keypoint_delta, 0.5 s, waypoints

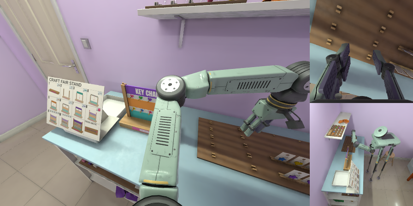R 422 353 294, 5 99 9, 100 -5 4, 43. Base. Head 3 36. Camera 554, 0 59 81, 100 0 0

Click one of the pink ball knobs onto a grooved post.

R621564438503495535499500495 B500500500
